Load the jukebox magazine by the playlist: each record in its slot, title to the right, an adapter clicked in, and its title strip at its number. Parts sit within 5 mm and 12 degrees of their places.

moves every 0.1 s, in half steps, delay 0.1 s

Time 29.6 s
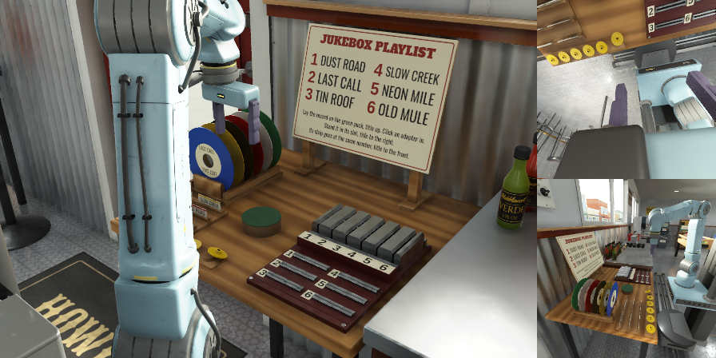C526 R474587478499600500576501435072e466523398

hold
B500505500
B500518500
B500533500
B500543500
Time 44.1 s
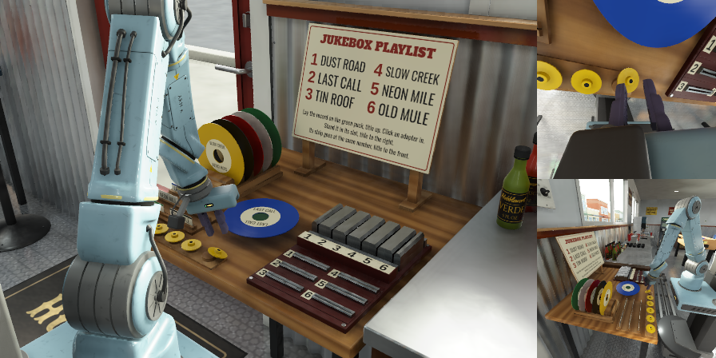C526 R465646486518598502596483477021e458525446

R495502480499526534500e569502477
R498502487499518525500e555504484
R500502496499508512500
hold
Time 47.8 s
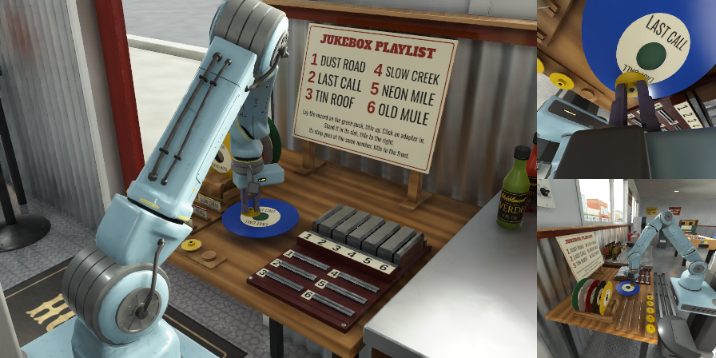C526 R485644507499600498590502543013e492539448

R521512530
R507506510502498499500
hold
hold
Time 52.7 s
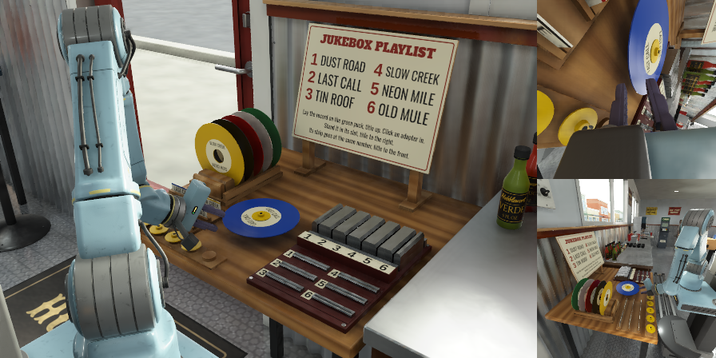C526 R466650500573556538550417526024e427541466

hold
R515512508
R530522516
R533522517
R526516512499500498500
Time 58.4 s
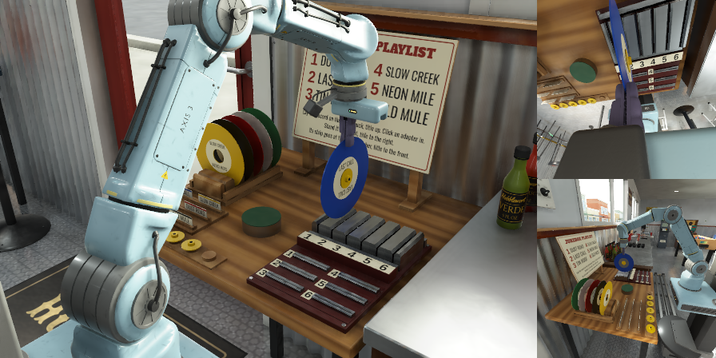C526 R534604499499600500576500435001e477530446

R502556499
R501544497
R501528497
R500514500
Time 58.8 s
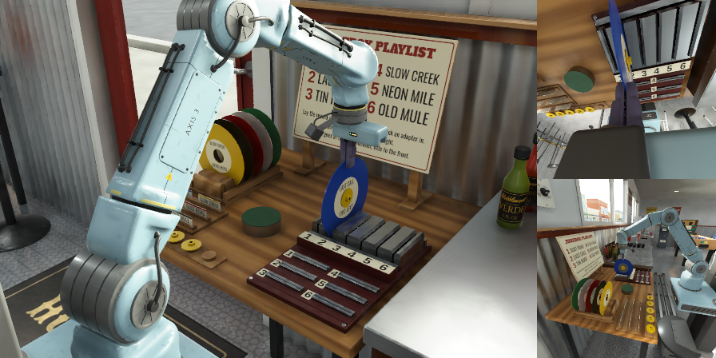C526 R535615500499600500576501435001e480533449

hold
hold
R500506500499500498510
R499506498499500498507
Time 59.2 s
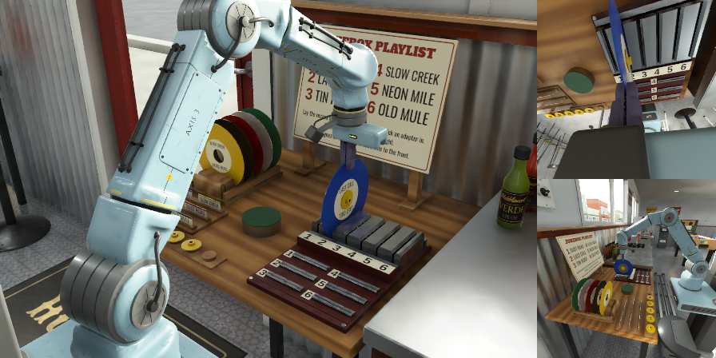C526 R535616500500600500576500435001e480533449

hold
R500498500500500500500
R501478502
R499448503
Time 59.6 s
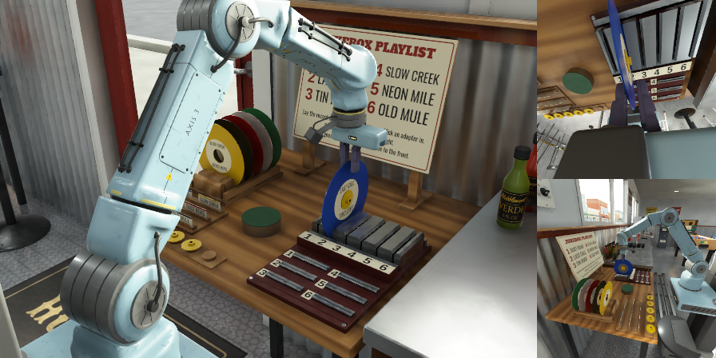C526 R535616500500600500576500435013e480533449

R480444501500508500500
R451474500500520500500
R420500502500534500500
R394506502500548500500
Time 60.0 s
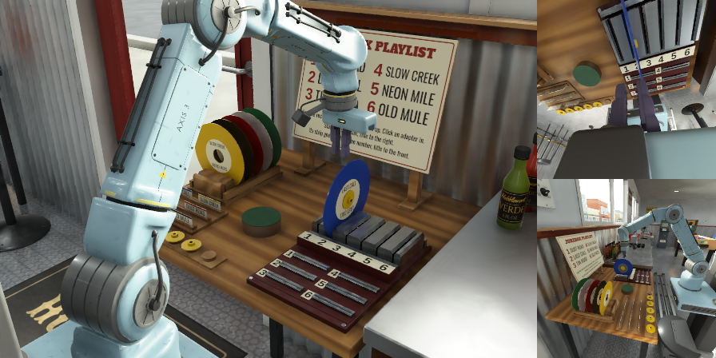C526 R528608500500600500569500427013e475530446

R379510504500554500500
R379516513500552500500
R386524523500550500500
R387530534500550500500
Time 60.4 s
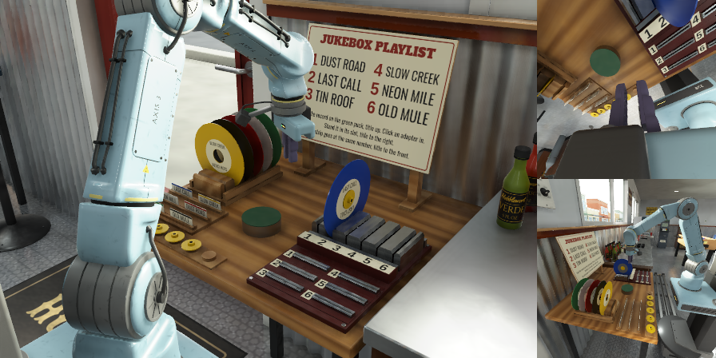C526 R502611502500600500535500406013e460524444

R390536544500546500503
R395540550500544500503
R400544554500544500500
R403546557500540500500
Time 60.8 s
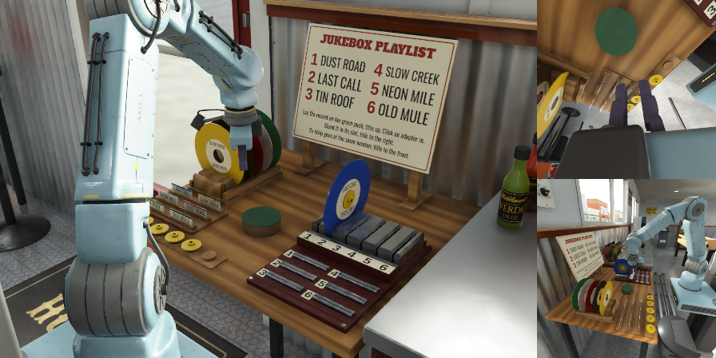C526 R478619511500600500500500400016e448525449

R404546559500538500500
R403546561502540499500e434542551
R404548563503540501500e433548549
R406548562503538501500
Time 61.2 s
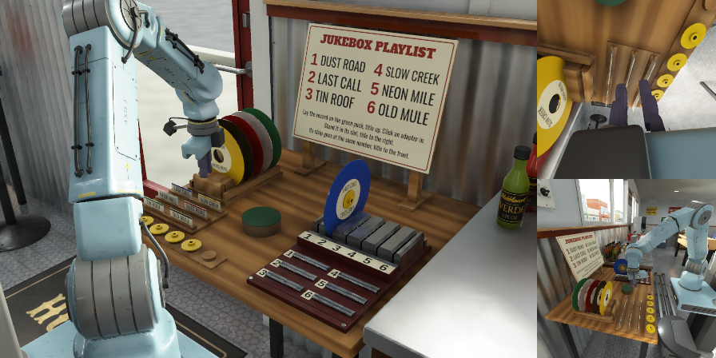C526 R457629524500600500470500405016e435533459

R409548563500538500500
R408548561500538500500
R416544555502534499500
R433534545503528501500
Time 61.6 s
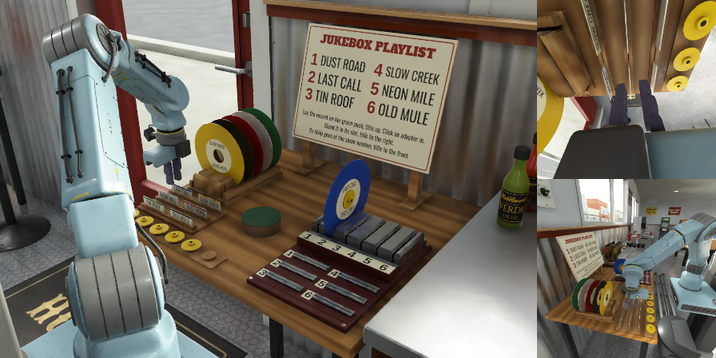C526 R436640538500600499444499417016e420546469

R457522530503518501500
R482510513
hold
hold
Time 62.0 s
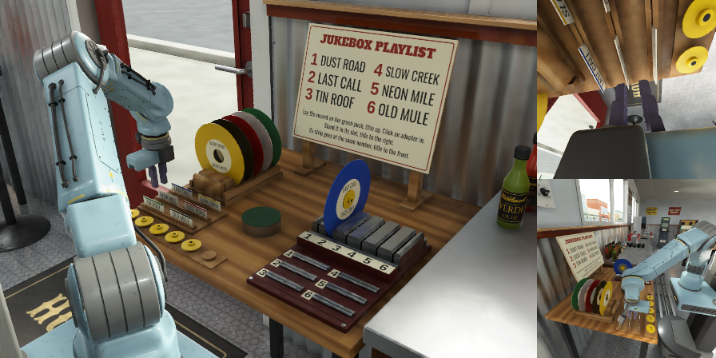C526 R428644543500600500435500424016e414554473

hold
R525502514
R548506530
R556514537498502501500
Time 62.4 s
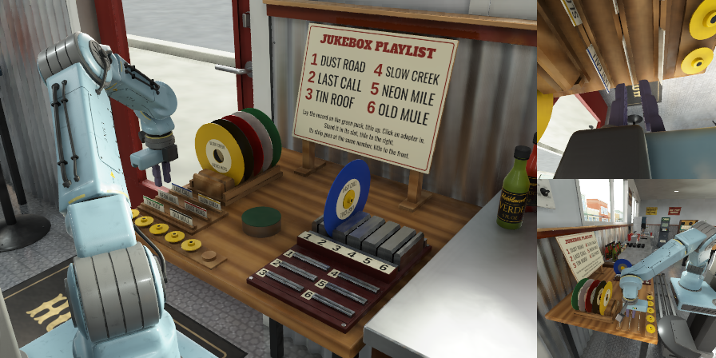C526 R432644545500600500435500424016e415555474

R546516533
R529524522
R510530506
R496528497
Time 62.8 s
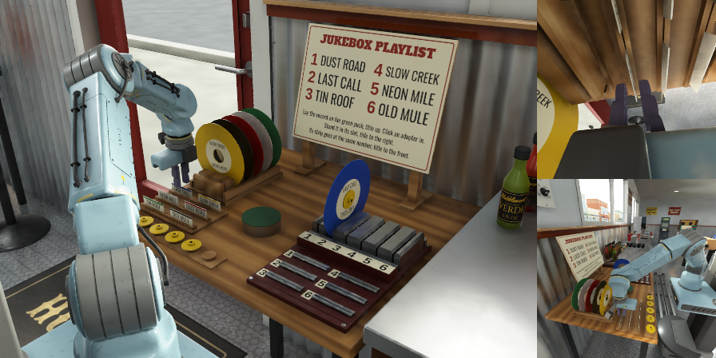C526 R440649551500600499435499424016e422561481

R495524494
R495518494
R496510496
hold
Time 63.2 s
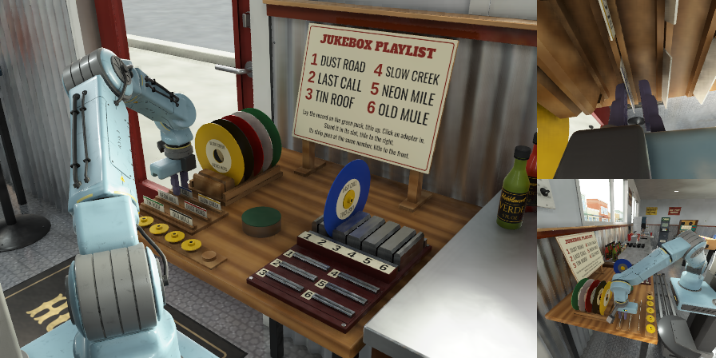C526 R439653550500600500435499424016e421563481

hold
R500500500500500500484
hold
hold
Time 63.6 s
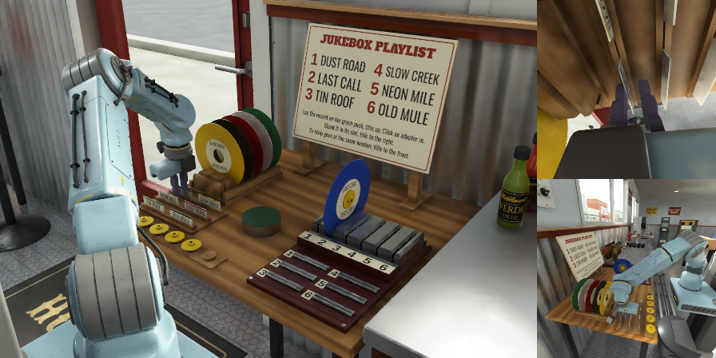C526 R439653550500600500435500424007e421563481

hold
hold
hold
hold
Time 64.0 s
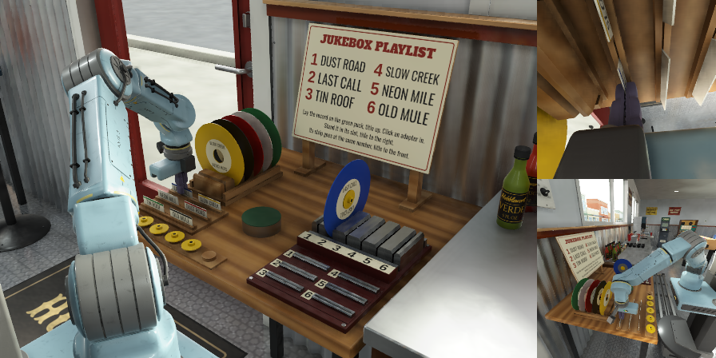C526 R439653550499600500435499424000e421563481

hold
R501470502
R506440495
R523438462
R541460426
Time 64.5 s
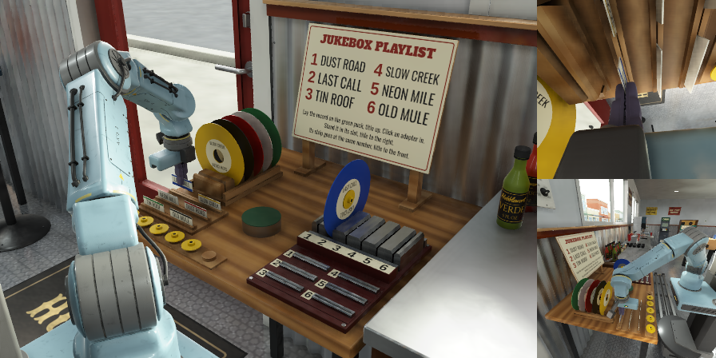C526 R441644546500600500435500424000e422556477

R556480401
R565496387
R566502387
R565502387
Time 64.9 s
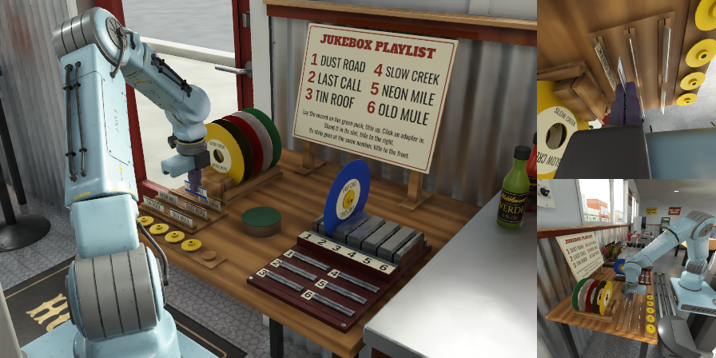C526 R454642523500600500435500424000e427541466

R566504385
R568504386
R572504388
R574504389
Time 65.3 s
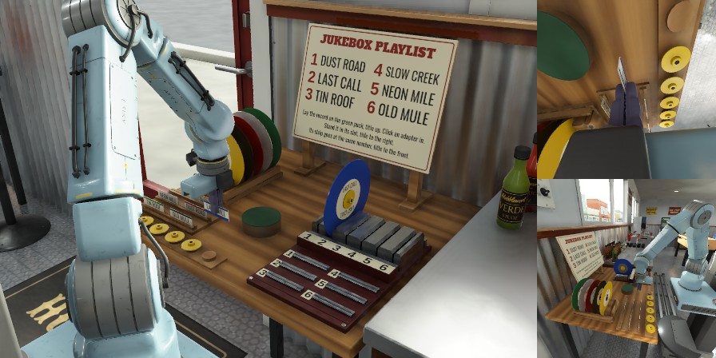C526 R467643502500600500435500424000e435533458

R577504395
R583504401
R591504405498500501500
R591504414
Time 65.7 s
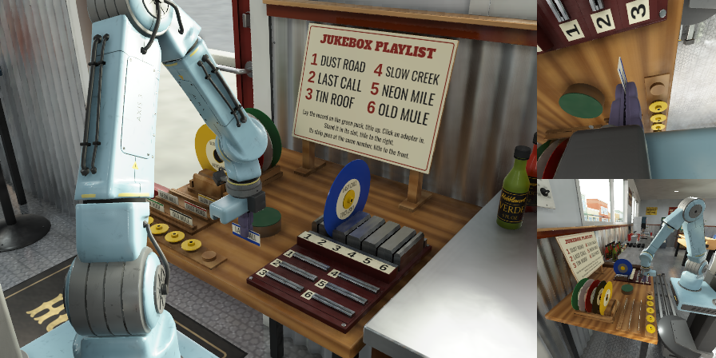C526 R485644479500600500435500424000e448526450

R581504429
R560504446
R533502472
hold
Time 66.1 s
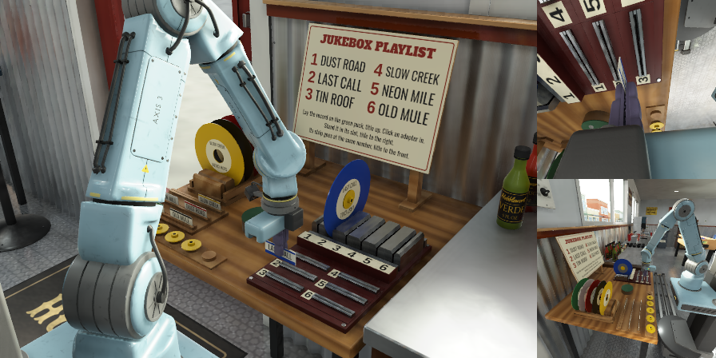C526 R501645465500600500435500424000e463525445

R500500500
hold
R504502500
R521506501495500494500
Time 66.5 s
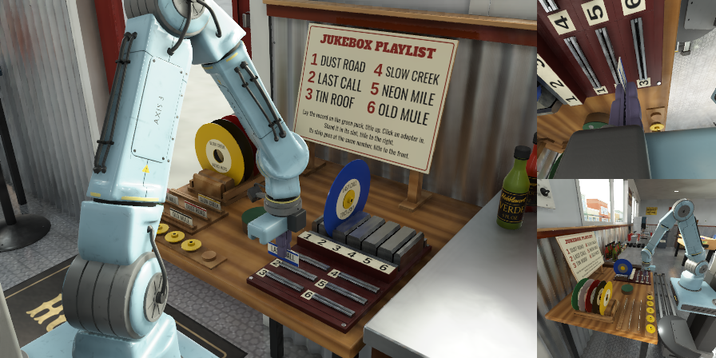C526 R502645465500600500435500424000e463525445

R538510499490500489500
R533516499490500489500
R521518498495500494500
R509516500
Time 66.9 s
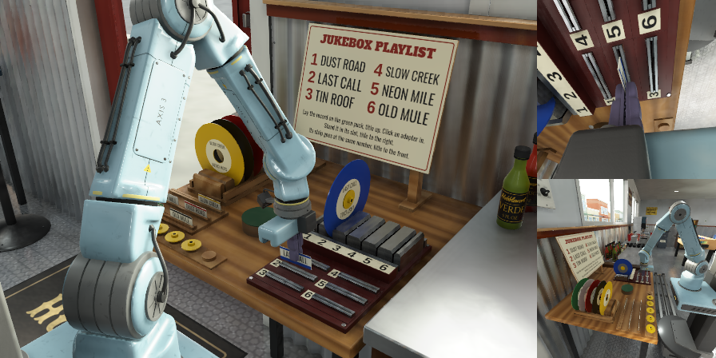C526 R508648464506600494435499424000e463528451

R503512501
R496508502
R496506502503500501500
R498504501506500508500
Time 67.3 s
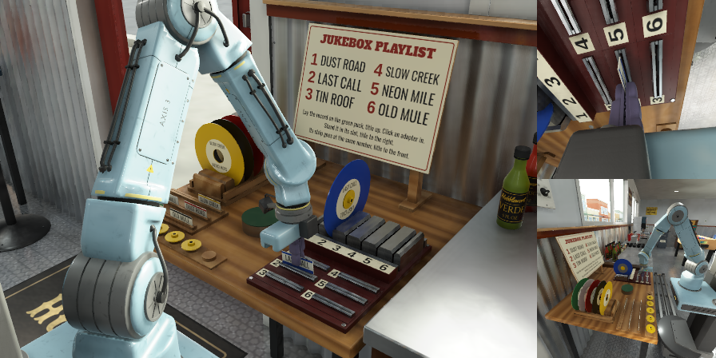C526 R508650465506600494435500424000e465530453

R501506502511500513500
R501508502
R501510502504500503500
hold
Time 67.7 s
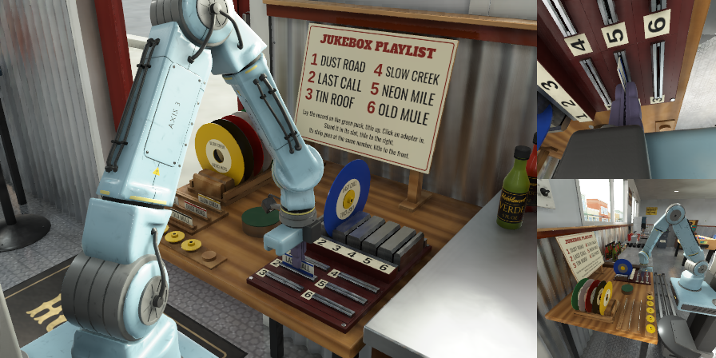C526 R509651464501600499435500424000e470530450

hold
hold
R502502504500500500510
R502502504500500500507
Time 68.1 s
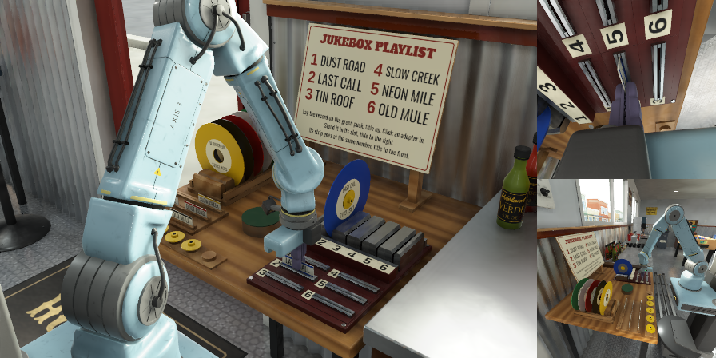C526 R509652464500600499435500424000e471530450

hold
hold
R500494500
R501466502
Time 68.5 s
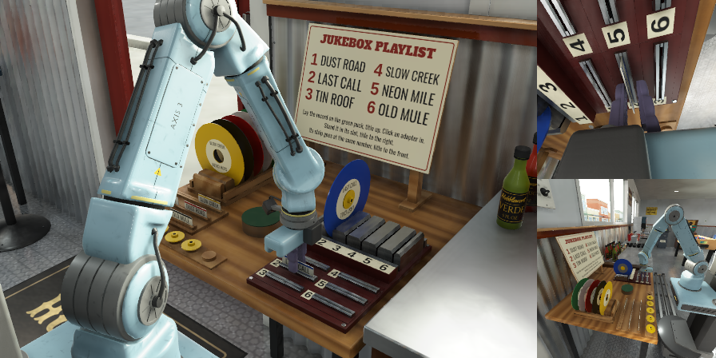C526 R509652465500600499435500424013e472531450

R498440505500500500509
R477446521504500503500
R453464541507500510500
R432466561512500514500
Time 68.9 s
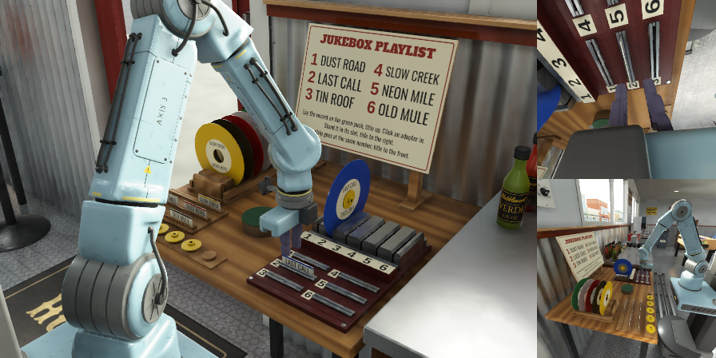C526 R505642468498600501435500424022e465526445

R418458574514500515500
R415456580515500517500
R416458587517500521500
R421458593521500523500
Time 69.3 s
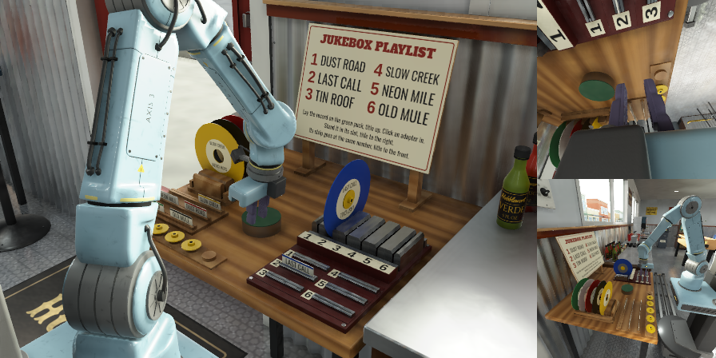C526 R488633485486598512435500424022e458522441

R429458600522500527500
R435460608526500530500
R443462611527500531500
R451462613529500532500e516522537
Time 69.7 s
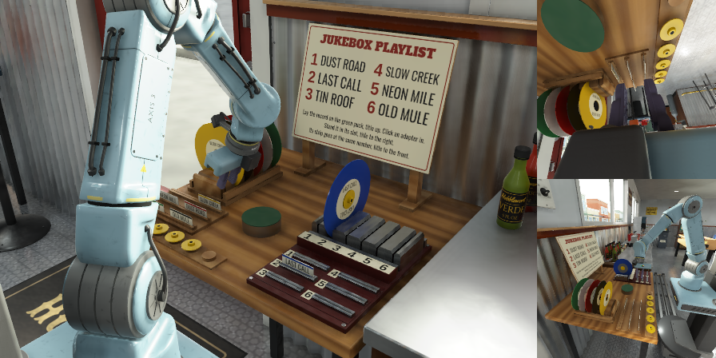C526 R472623506467590528435500424022e457522441

R457464615529500532500
R464470598525500528500
R476478572520500522500
R487488538512500512500
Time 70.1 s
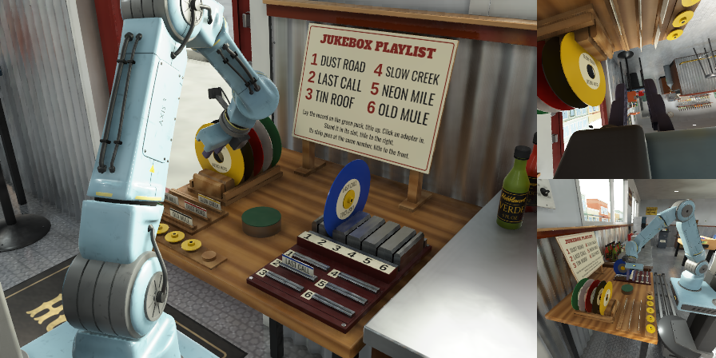C526 R463616529449574543435499424022e460527449

R497498513
R501500502
hold
R504500504
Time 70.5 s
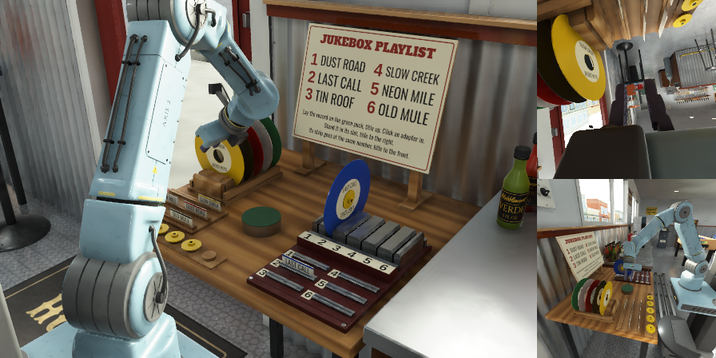C526 R462615532446571546435500424022e461529451

R521502525
R540504549
R553504565
R556502568
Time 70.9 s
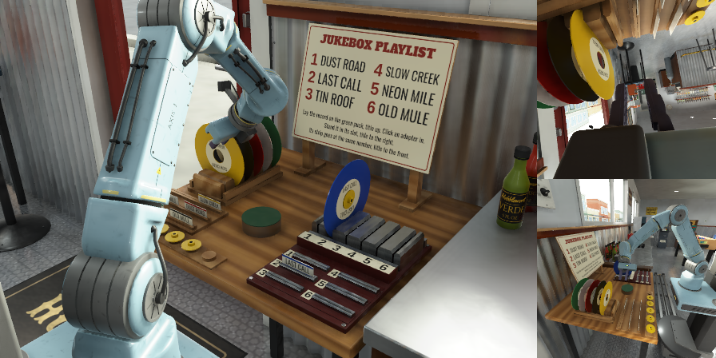C526 R468615539446571546435500424022e464532455

R549502558
R533504544
R510512529
R489522519
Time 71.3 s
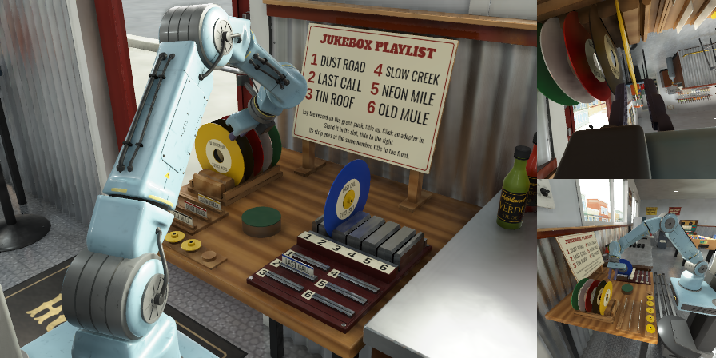C526 R477616551446571546435500424022e469541464

R476524510
R477520503
R485510501
hold
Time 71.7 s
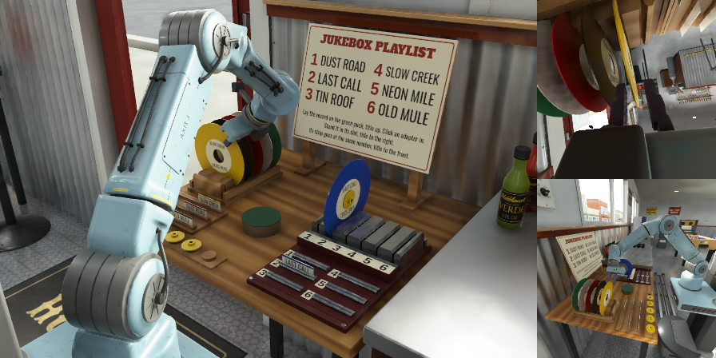C526 R472620553446571546435500424022e468544467

R499500498
R500500500500500500478
R500500500
hold
